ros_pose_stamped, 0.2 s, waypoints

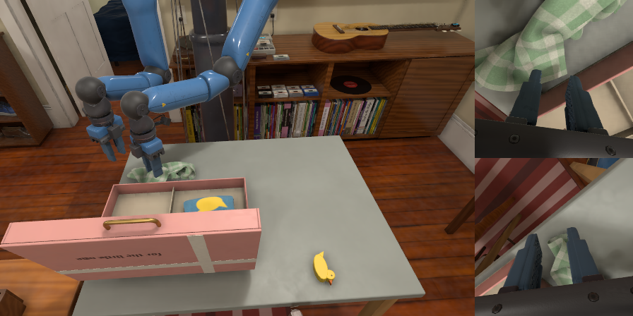R 355 -327 82, 5 0 -100, -85 52 -4, 32. L 428 -196 67, 7 0 -100, 71 70 5, 30. Base. Camera 1044 35 662, -74 4 -68, 7 100 -2
right_pose: {position: {x: 0.3549, y: -0.3270, z: 0.0816}, orientation: {x: -0.491, y: 0.871, z: -0.010, w: 0.021}}
right_gripper: {position: 0.0317}
left_pose: {position: {x: 0.4277, y: -0.1961, z: 0.0672}, orientation: {x: 0.388, y: 0.921, z: 0.013, w: 0.033}}
left_gripper: {position: 0.0304}
base: {forward: 0.0000, left: 0.0000, turn_left: 0.000}

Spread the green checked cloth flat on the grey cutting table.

right_pose: {position: {x: 0.3548, y: -0.3270, z: 0.0816}, orientation: {x: -0.490, y: 0.871, z: -0.011, w: 0.022}}
left_pose: {position: {x: 0.4284, y: -0.1963, z: 0.0663}, orientation: {x: 0.330, y: 0.944, z: 0.011, w: 0.028}}
base: {forward: -0.0001, left: 0.0000, turn_left: 0.000}
